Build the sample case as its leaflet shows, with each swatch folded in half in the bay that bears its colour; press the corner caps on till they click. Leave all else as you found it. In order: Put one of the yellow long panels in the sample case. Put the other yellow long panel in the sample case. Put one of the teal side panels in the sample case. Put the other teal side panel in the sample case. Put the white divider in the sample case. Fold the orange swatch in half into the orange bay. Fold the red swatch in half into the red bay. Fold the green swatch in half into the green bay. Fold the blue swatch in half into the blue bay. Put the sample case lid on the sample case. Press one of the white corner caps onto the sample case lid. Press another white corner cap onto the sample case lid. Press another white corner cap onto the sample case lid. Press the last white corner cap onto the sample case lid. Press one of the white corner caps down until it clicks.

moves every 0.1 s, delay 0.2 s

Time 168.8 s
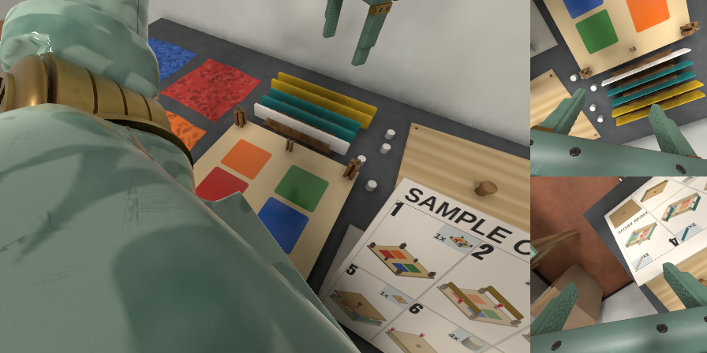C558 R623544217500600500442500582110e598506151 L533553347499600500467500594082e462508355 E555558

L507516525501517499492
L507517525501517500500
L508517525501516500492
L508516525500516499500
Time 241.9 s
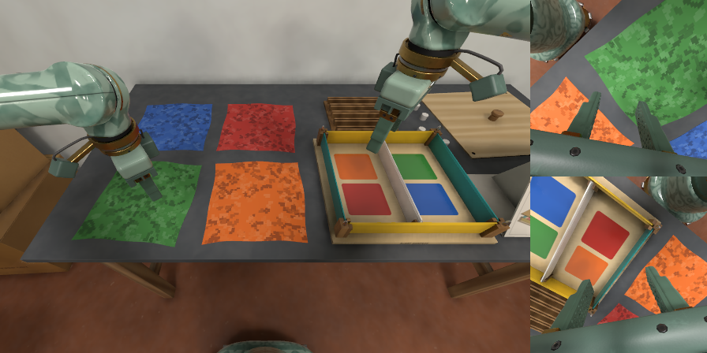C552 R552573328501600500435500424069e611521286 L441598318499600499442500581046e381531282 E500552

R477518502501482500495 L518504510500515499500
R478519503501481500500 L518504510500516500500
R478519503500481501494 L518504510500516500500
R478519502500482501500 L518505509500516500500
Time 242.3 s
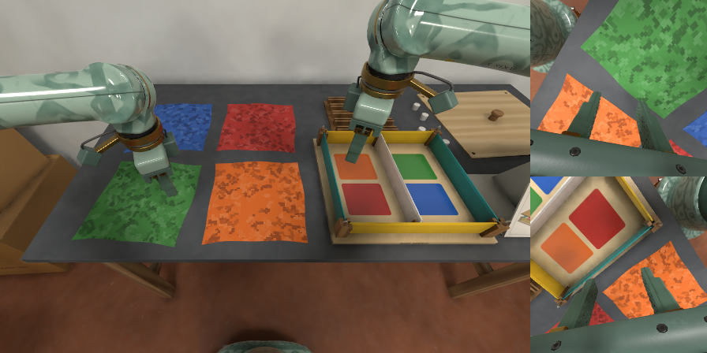C552 R542581330501600500458501409058e604527292 L449600323499600499463501593046e387533288 E500552

R478519502500482500494 L518505509501515499500
R480520502500482500500 L517506509501515499500
R482523502500483500500 L515509507500515500500
R482532501501489500500 L516515506500510500500
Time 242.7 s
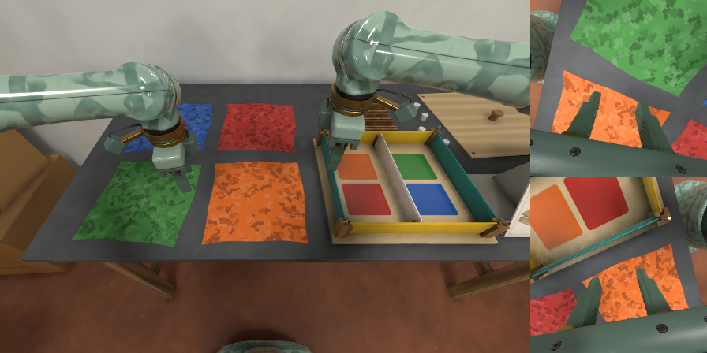C552 R533589331501600500485500401046e597534297 L457603327499600499486501599046e394536294 E500552

R482540500501496500500 L517521504
R484541499 L514523503
R488537499500500500500 L511522501
R492530499 L508517500
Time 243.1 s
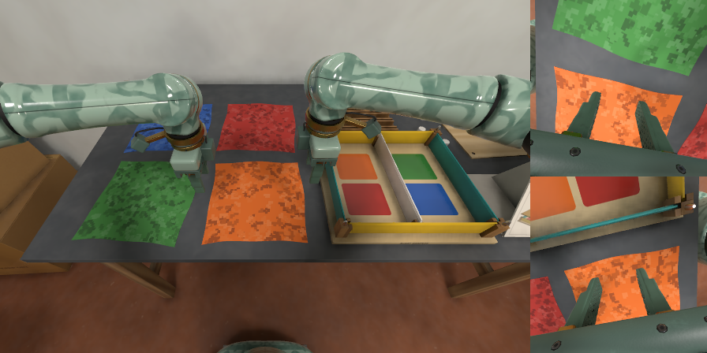C552 R525603332501600500502500400046e590544300 L464609330500600499500501600046e401541298 E500552

R495521498 L506512499
R497510499 L503506499
R499503499
hold
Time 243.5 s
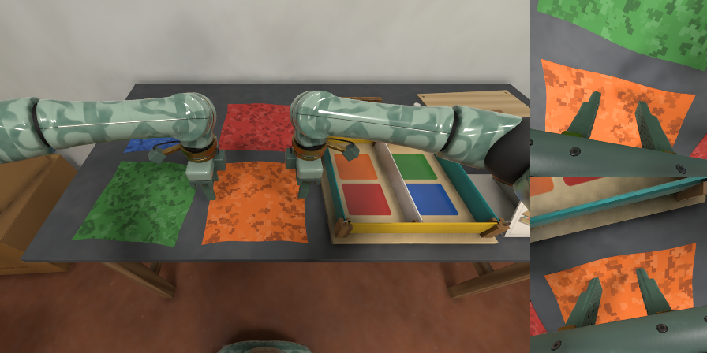C552 R521616331501600500502500400046e586552300 L468617330500600499500501600046e404546299 E500552

hold
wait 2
R500498500
hold
hold
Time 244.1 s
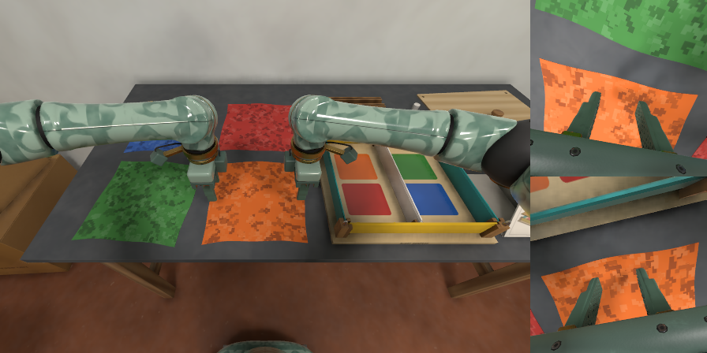C552 R521617331501600500502500400046e586553300 L468617330500600499500501600046e404546299 E500552

hold
R500502499 L500502500
R500505499 L500505500
R500508499 L500508500
R501509500 L499509501
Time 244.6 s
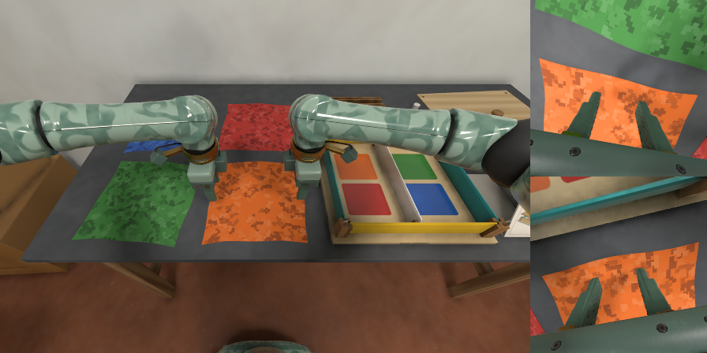C552 R521617332501600500502500400046e586553300 L468618330500600499500501600046e404546299 E500552

R501511500 L499511501
R500512500 L500512500
R500512500 L500512500
R500511500 L499511500
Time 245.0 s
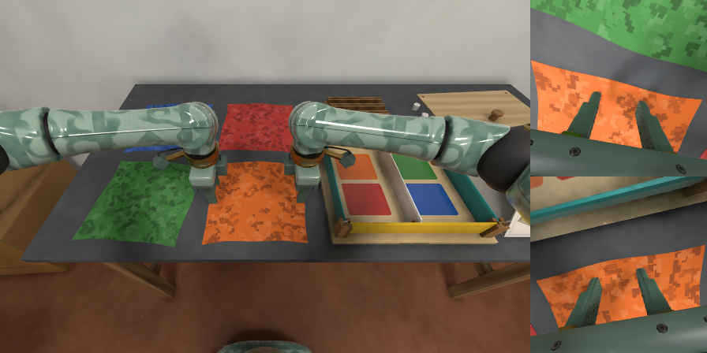C552 R521621332501600500502500400046e585556300 L468622331500600499500501600046e405549299 E500552

R500510499 L500510499
R500509499 L500509500
R500507500 L500507500
R500505500 L500505500
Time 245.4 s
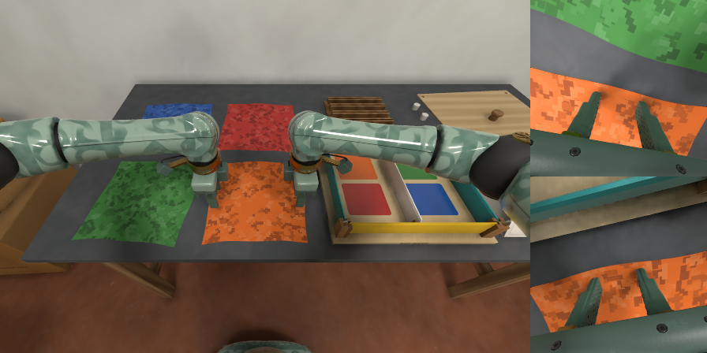C552 R521626332501600500502500400046e585559299 L468627331500600499500501600046e406552298 E500552

R500504499
hold
hold
R500503500 L500502499
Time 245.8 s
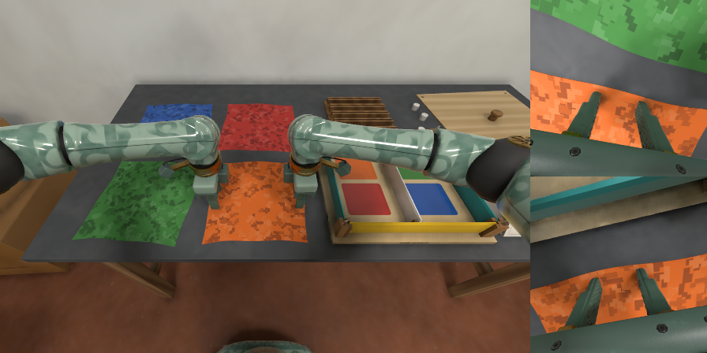C552 R521628332501600501502501400046e584560299 L468629331500600499500501600046e406553299 E500552

R500501500500500500490 L500501499500500500490
hold
hold
hold
R500501499500500500490 L500501500500500500490
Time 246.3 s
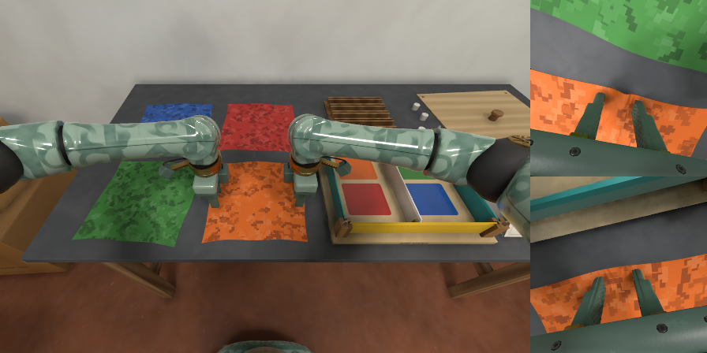C552 R521627332501600500502500400036e584560299 L468629331500600499500501600036e406553299 E500552

hold
R500501499500500500490 L500501500500500500490
hold
R500501500500500500497 L499501500500500500497
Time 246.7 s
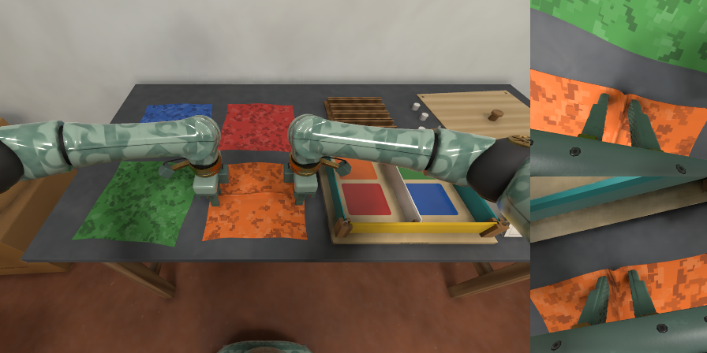C552 R521627332501600501502501400027e584560299 L468629331500600499500501600027e406553299 E500552

hold
R500501500500500500494 L500501500500500500494
hold
R500501499500500500495 L500501499500500500495
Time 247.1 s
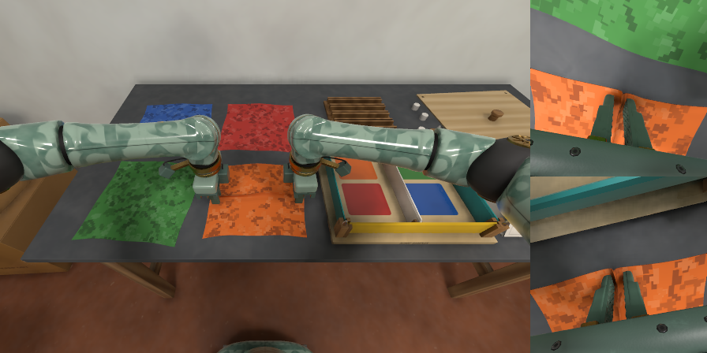C552 R521627332501600501502501400014e584560299 L468629331500600499500501600014e406553299 E500552

hold
hold
hold
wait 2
R500496499 L500496499
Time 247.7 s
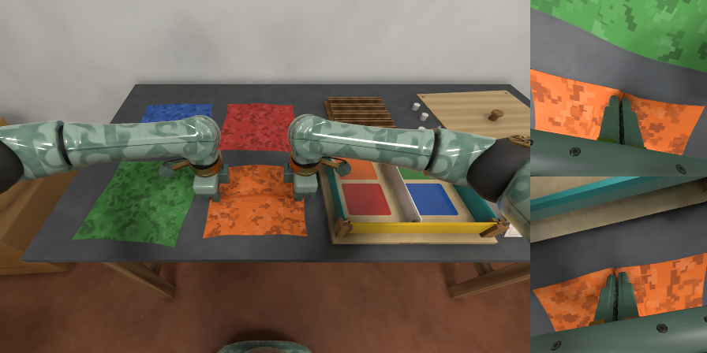C552 R521627332501600501502501400003e584560299 L468629331499600500500500600002e406553299 E500552

R500490499 L500490499
R500481500 L500481500
R500475500 L500476499
R500473499 L500473499
R500472500 L500472500
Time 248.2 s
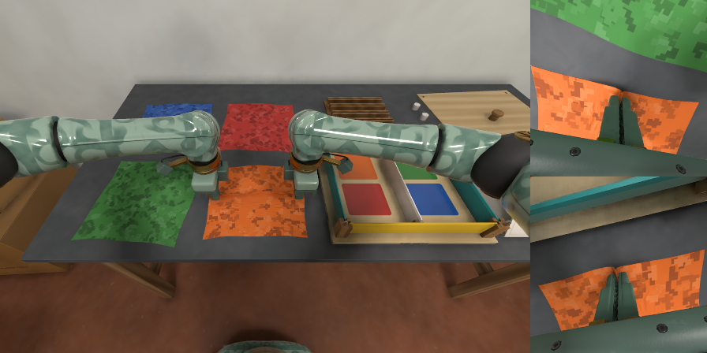C552 R521623332501600501502501400003e585557300 L468625331500600500500500600002e405551299 E500552

R500471500 L500471500
R500471500 L500471499
R500471499 L500471499
R499471499 L500471499
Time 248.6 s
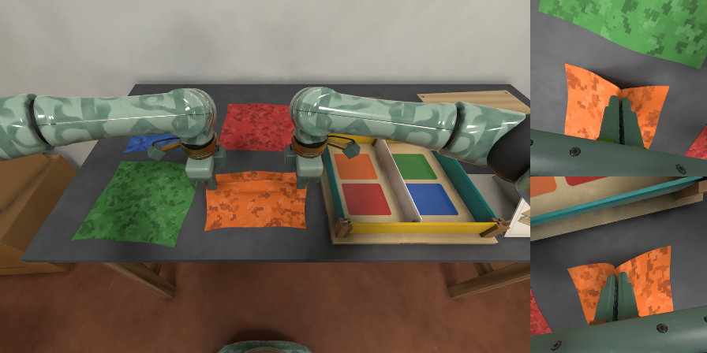C552 R521612332501600501502501400003e586550301 L468613331499600500500500600002e404544299 E500552

R500471500 L500472499
R500471500 L500472499
R500472500 L500472500
R499472500 L500471500
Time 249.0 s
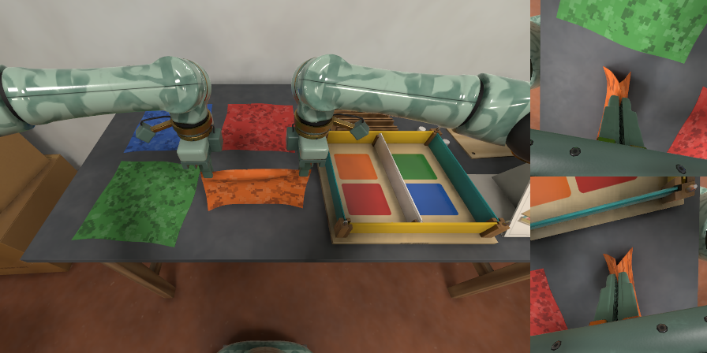C552 R521599332501600501502501400003e587542302 L468601331500600500500500600002e403536299 E500552

R500471499 L500471499
R500472499 L500472499
R500474499 L500474499
R499478500500500501500 L501477500
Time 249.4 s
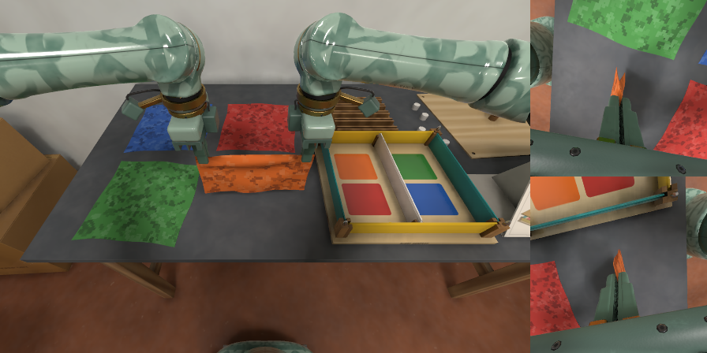C552 R521587332501600501502501400003e587533302 L468589331499600500500500600002e403528298 E500552

R500482500e501494499 L501482500
R500487500 L500488499
R500493500 L500493499
hold
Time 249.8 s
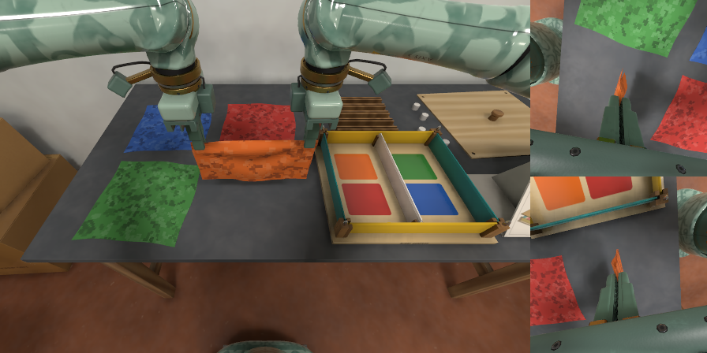C552 R521578332500600501502501400003e587528301 L468579331499600499500501600002e403522298 E500552

R500500499 L500500500
hold
hold
hold
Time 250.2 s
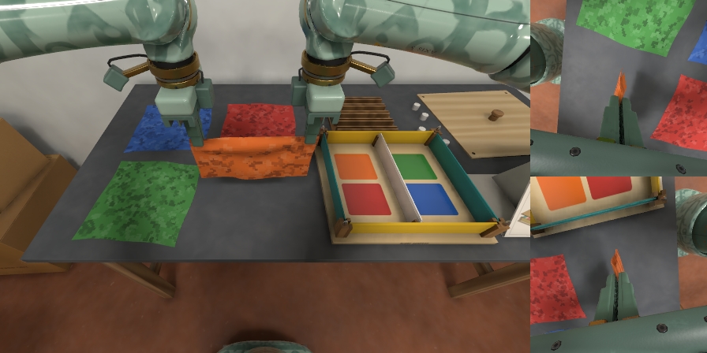C552 R521576332500600501502501400003e587527301 L468577331499600499500501600002e403521298 E500552

hold
hold
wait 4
B501500498
B503499493
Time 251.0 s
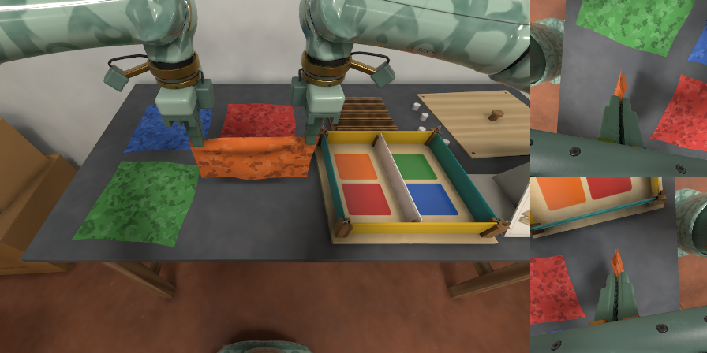C552 R521576332500600501502501400003e587527301 L468577331499600499500501600002e403521298 E500552

B506498486
B509497479
B512496471
B515494465
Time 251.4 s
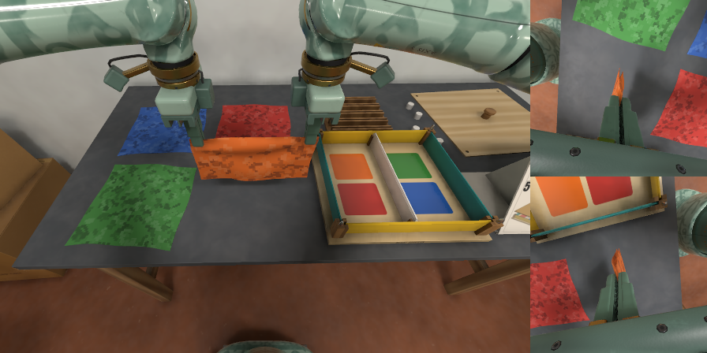C552 R521576332500600501502501400003e586527302 L468577331499600499500501600002e403521297 E500552

B517494459
B519493455
B521492451
B522492449
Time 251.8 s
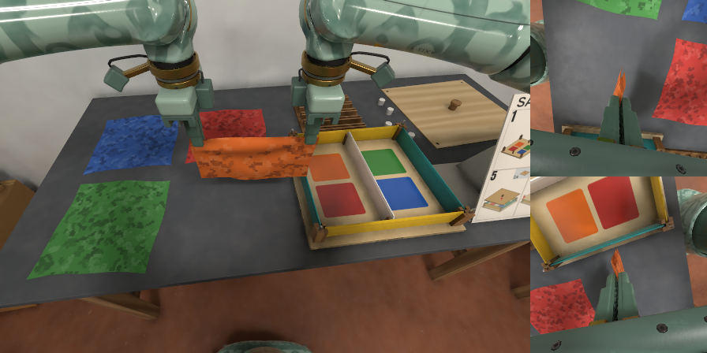C552 R521576332500600501502501400003e585527302 L468577331499600499500501600002e402521295 E500552

B522492447
B522491446
B522491447
B522492449
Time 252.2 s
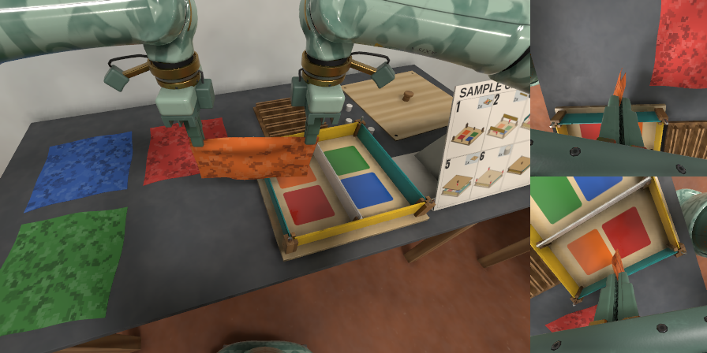C552 R521576332500600501502501400003e585527302 L468577331499600499500501600002e401521294 E500552

B520493452
B518493456
B516494461
B514495466
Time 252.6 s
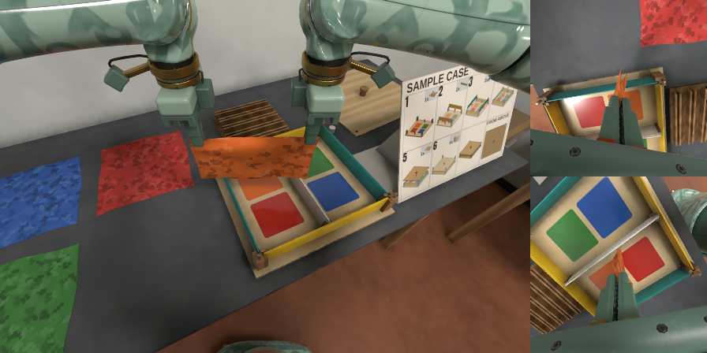C552 R521576332500600500502500400003e585527302 L468577331499600499500501600002e402521295 E500552

B512496472
B509497480
B505498488
hold
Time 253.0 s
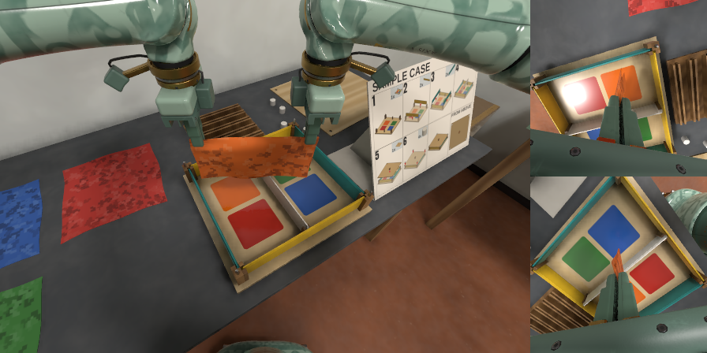C552 R521576332500600501502501400003e586527301 L468577331499600499500501600002e403521296 E500552

hold
hold
hold
hold
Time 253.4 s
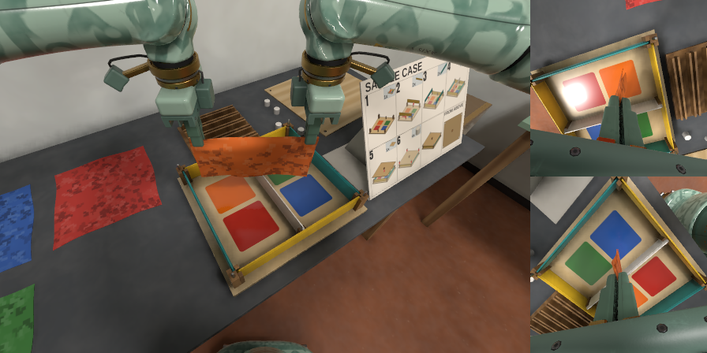C552 R521576332500600501502501400003e587527302 L468577331499600500500500600002e404521298 E500552

hold
hold
hold
hold
